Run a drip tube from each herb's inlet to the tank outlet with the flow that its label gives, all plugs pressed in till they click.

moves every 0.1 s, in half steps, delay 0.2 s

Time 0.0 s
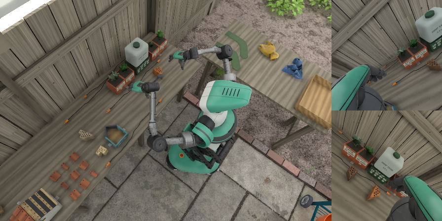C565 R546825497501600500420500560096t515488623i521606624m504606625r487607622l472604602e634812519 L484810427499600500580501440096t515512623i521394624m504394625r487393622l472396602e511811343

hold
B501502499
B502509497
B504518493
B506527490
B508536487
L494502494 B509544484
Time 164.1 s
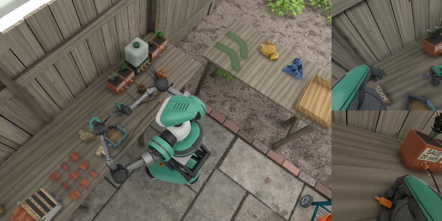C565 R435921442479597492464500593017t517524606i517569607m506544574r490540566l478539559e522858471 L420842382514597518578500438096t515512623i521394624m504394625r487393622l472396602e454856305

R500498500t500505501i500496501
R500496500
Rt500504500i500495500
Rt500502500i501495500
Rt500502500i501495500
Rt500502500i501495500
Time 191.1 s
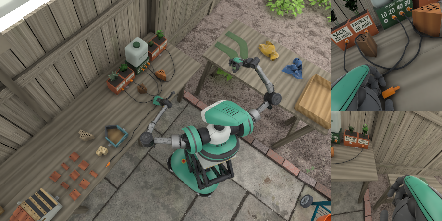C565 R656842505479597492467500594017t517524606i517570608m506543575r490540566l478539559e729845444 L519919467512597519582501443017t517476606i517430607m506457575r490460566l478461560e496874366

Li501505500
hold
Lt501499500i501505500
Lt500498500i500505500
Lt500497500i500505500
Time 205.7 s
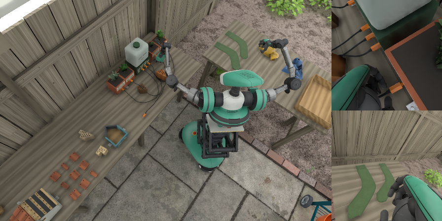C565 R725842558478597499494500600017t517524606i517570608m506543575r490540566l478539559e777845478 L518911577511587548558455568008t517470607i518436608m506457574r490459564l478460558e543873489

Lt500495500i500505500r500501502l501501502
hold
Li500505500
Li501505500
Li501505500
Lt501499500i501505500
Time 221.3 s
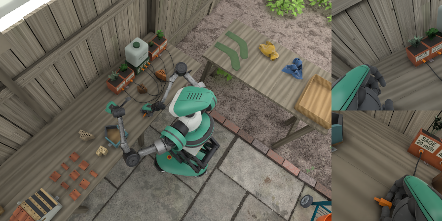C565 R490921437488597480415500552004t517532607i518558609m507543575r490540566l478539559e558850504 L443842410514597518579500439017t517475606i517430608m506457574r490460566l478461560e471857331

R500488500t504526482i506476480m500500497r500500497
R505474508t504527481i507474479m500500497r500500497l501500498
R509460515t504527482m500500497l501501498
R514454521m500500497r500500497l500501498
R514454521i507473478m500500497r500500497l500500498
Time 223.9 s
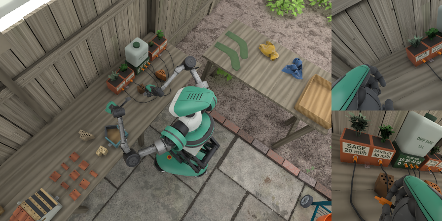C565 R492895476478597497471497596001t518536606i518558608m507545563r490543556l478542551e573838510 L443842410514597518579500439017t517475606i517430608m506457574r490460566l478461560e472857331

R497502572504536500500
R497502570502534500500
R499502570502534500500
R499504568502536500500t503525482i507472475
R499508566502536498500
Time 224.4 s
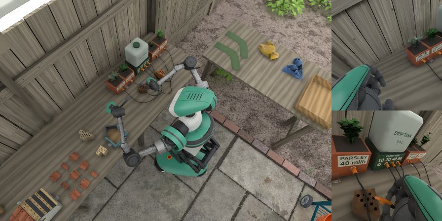C565 R492895495478597506503495600001t518536606i518558609m507545563r490543556l478542551e574840511 L443842410514597518579500439017t517475606i517430608m506457574r490460566l478461560e472857331

R499514564502536498500
R498518560504536498500
R498524554504536500500e479494485
R497530548502534500500e477494484
R499534538502530500500
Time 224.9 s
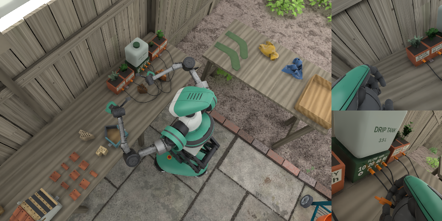C565 R493899513483598514536493593001t518536605i518558609m507545563r490543556l478542551e570842510 L443842410514597518579500439017t517475606i517430608m506457574r490460566l478461560e472857331

R500538528502526498500
R499534518500520498500
R501524510500514500500
R500512504
hold
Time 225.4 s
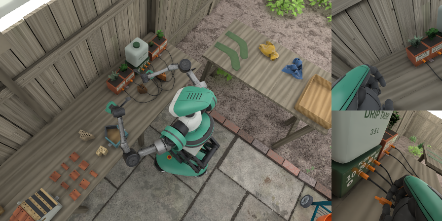C565 R493908521488597519557492582001t518536605i518558609m507545563r490543556l478542551e564846508 L443842410514597518579500439017t517475606i517430608m506457574r490460566l478461560e471857331

hold
hold
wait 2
R487500511500502500500
R472500524500504500500
R458504533500504500500
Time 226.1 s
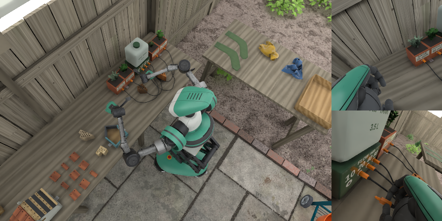C565 R492909522488597519558491581001t518536605i518558609m507545563r490543556l478542551e563846507 L443842410514597518579500439017t517475606i517430608m506457574r490460566l478461560e471857331

R454508535500504500500t503524484i507472474
R462510529
R471508522
R481506513
R489502509
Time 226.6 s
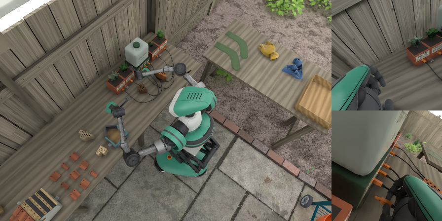C565 R482910530489598519561491579001t518536605i518558609m507545563r490543556l478542551e555851501 L443842410514597518579500439017t517475606i517430608m506457574r490460566l478461560e471857331

R492500507
R492500507
R492500505
R494498504
R496498502
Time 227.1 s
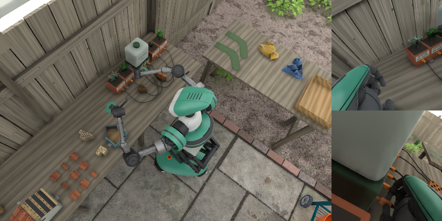C565 R479911532489597520561491579001t518536605i518558609m507545563r490543556l478542551e553852499 L443842410514597518579500439017t517475606i517430608m506457574r490460566l478461560e471857331

R498500502
hold
hold
hold
hold
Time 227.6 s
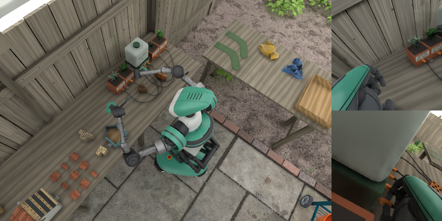C565 R479911533488597520561491579001t518536605i518558609m507545563r490543556l478542551e552852499 L443842410514597518579500439017t517475606i517430608m506457574r490460566l478461560e471857331

R496500504
R492500507
R491500509
R491500511
R491502509t504524485i507471473
hold
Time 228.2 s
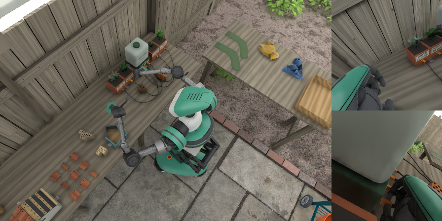C565 R478911534488597520561491579001t516536605i518559609m507545563r490543556l478542551e551853498 L443842410514597518579500439017t517475606i517430608m506457574r490460566l478461560e472857331

R496500504
hold
hold
hold
hold
R498500502t504518490i506476480
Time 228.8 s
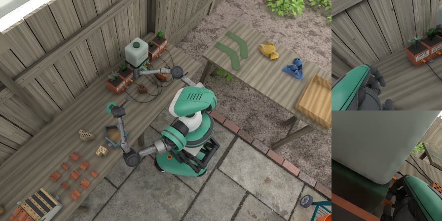C565 R478911534488597520561491579001t516536605i518559609m507545563r490543556l478542551e551853498 L443842410514597518579500439017t517475606i517430608m506457574r490460566l478461560e471857331

R500500500t501507497i502490494
Rt500499500i500501500
R500500498t500499500i500502500
R504500496t500498500i500503500
R511502491t500497500i500503500
R519502489i500503500
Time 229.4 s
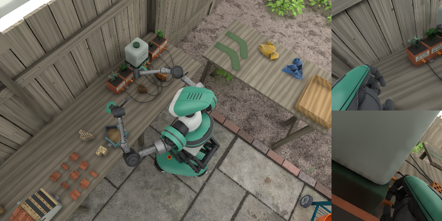C565 R478911534488597520561491579003t516535605i518560609m507545563r490543556l478542551e552853498 L443842410514597518579500439017t517475606i517430608m506457574r490460566l478461560e471857331

R523502488i499503500
R519502491m500499502r500499502l500499501
R512502493t501499501m500498506r500498504l500499504
Ri500500499m500498507r500499503l500499503
R502500500m500499507r500499507l501499505
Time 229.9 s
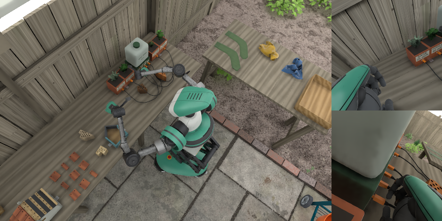C565 R482912531488597520561491579007t516532605i518564609m507545563r490543556l478541551e555851501 L443842410514597518579500439017t517475606i517430608m506457574r490460566l478461560e471857331

Ri500499499m500500506r500499505
Rr500499505l500500503
Rt501502500i500497500m500501503r500500503l501499503
Rt501505500i501495500r500500502
hold
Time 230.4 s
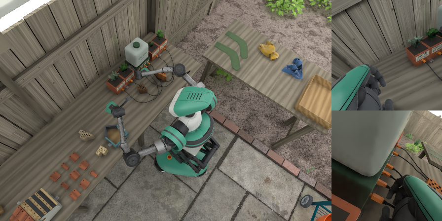C565 R482912531488597520561491579007t517531606i518563608m507543573r490540564l478540557e555851502 L443842410514597518579500439017t517475606i517430608m506457574r490460566l478461560e471857331

Ri500495500l500500501
Ri500495500
Ri500495500
Rt500501500i501495500
Rt500498500i501495499
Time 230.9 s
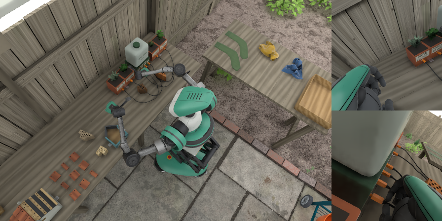C565 R482912531488597520561491579000t518536606i519556608m507544574r490540566l479539559e555851502 L443842410514597518579500439017t517475606i517430608m506457574r490460566l478461560e471857331

Rt500504498i501495497m499500499r500500499l500500499
Rt501509495i502491494m500500497r500500497l501500497
Rt501514493i502489492
Rt501511495i501490494m500500497r500500497
Rm500500497r500500497l501500497
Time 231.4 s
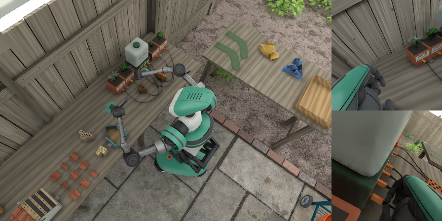C565 R482912531488597520561491579000t518536606i521553608m506544572r490540564l479539558e556851502 L443842410514597518579500439017t517475606i517430608m506457574r490460566l478461560e471857331

Rt501511494m500500497
Rt501512494i501489493m500500497r500500497
Rt501513493i500488492m500500497r500500497l500501498
R494496502
R492492505t502514492i503487491m500500497r500501498l500501498
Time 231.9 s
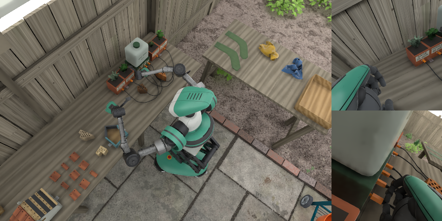C565 R482912531488597520561491579000t517537606i519553608m506544568r490540560l479539554e556851502 L443842410514597518579500439017t517475606i517430608m506457574r490460566l478461560e471857331

R484492507i502486491m500500497r500501498
R477494512l500501499
R475498514m500501498r499501498
R473500516t505514492l500501499
hold
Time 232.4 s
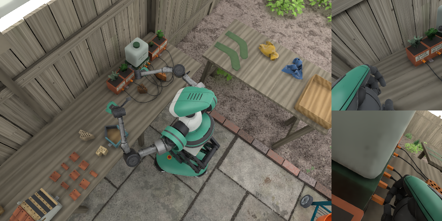C565 R481911532489597520561491579000t514538606i519553609m507544564r490541557l479541552e553852500 L444842410514597518579500439017t517475606i517430608m506457574r490460566l478461560e472857331

Rr500502499l500501499
hold
hold
R492500501t505512494i503487491m500500501r500500501l500500501
R502500494t504502499i501498496m500501503r500498503l500500503
R503500492t503491501i499511498m500497507r500499505l501498506
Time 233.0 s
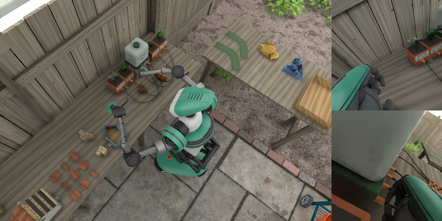C565 R480911532489597520561491579000t514538606i519554609m506545563r490543556l478542551e553852499 L444842410514597518579500439017t517475606i517430608m506457574r490460566l478461560e472857331

R505496490t502487500i498515499m500497508r500498505l501497507
R519486485498496500500t501485501i498515499m500499508r500499504
R537470479498492500500t500492500i499508500r500500502
R550448476498486502500i500502500r500500502l500500502
R558430474498482502500r500500502
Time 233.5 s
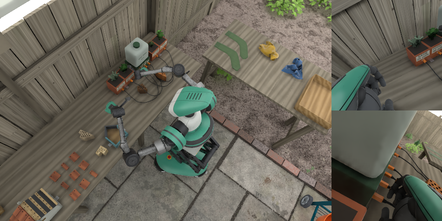C565 R482909529488597519559492580015t517526606i517569607m507543572r490541562l479539558e558849503 L442842410514597518579500439017t517475606i517430608m506457574r490460566l478461560e471857331

R562420473496482502500r500500502
R562416473496482502500r500500502e578440523
R560416474496482502500e575434511
R560418474496482500500e573448509
R560416476496482500500e573462509
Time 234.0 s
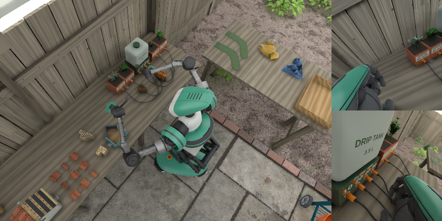C565 R497891522482597515546495588017t517524606i517570608m507544574r490541565l478539560e578834511 L443843410514597518579500439017t517475606i517430608m506457574r490460566l478461560e471858331

R558420476496482500500
R553428478496484500500
R543438483496488500500
R533454486498490500500
R523468490498494500500
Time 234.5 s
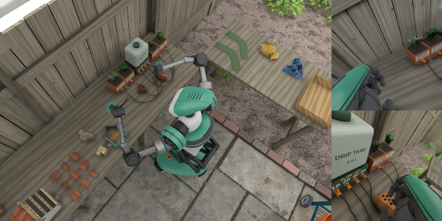C565 R512871515479597508532499595017t517524606i517570608m507544574r490541566l478539560e596827512 L443842410514597518579500439017t517475606i517430608m506457574r490460566l478461560e471857331

R512482495
hold
hold
hold
hold
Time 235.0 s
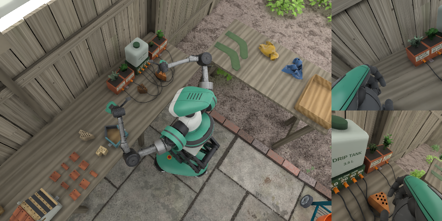C565 R516865513478597506529500596017t517524606i517570608m507544574r490541566l478539560e599827512 L443842410514597518579500439017t517475606i517430608m506457574r490460566l478461560e471857331

R500500500500498500500
hold
R500500500500500500500
hold
hold
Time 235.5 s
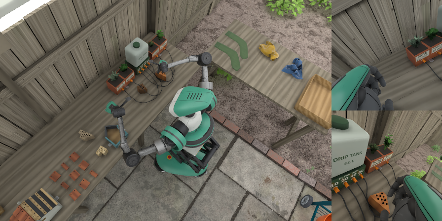C565 R516865513478597506528500596017t517524606i517570608m507544574r490541566l478539560e599827513 L443842410514597518579500439017t517475606i517430608m506457574r490460566l478461560e471857331

hold
hold
hold
hold
hold
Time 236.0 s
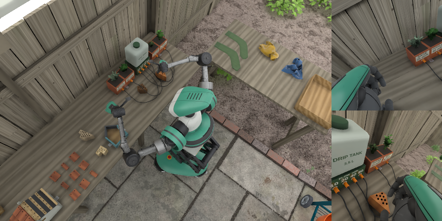C565 R516865513478597506528500596017t517524606i517570608m507544574r490541566l478539560e599827513 L443842410514597518579500439017t517475606i517430608m506457574r490460566l478461560e471857331

hold
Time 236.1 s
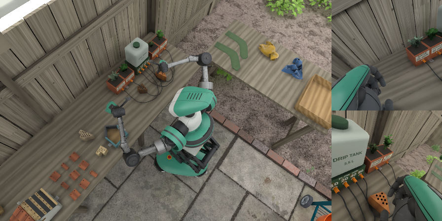C565 R516865513478597506528500596017t517524606i517570608m507544574r490541566l478539560e599827513 L443842410514597518579500439017t517475606i517430608m506457574r490460566l478461560e471857331

R502498500
done
